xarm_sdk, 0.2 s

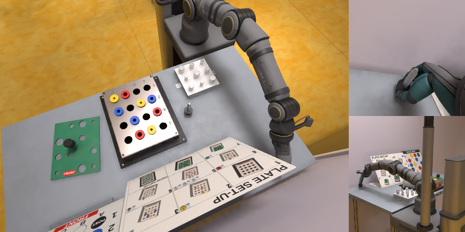R 757 5 26, 24 25 -94, 84 -54 7, 28, tips 13 19 104, 17 60 105, 3 60 105. Base. Camera 684 -367 660, -35 14 -93, 39 92 -1
arm.set_servo_cartesian([756.8, 5.3, 25.8, 175.9, -19.9, 58.8])
arm.set_gripper_position(300)
arm.move_thumb(12.9, 19.0, 103.9)
arm.move_index(17.5, 60.1, 105.0)
arm.move_middle(2.9, 60.0, 105.0)
base.move(0.0, 0.0, 0.0)

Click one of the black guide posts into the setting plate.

arm.set_servo_cartesian([710.6, -0.4, 52.1, 175.9, -19.8, 58.3])
arm.set_gripper_position(146)
arm.move_thumb(13.1, 31.0, 101.9)
arm.move_index(17.3, 51.2, 103.9)
arm.move_middle(3.9, 55.9, 104.0)
base.move(-0.2, -0.1, 0.0)
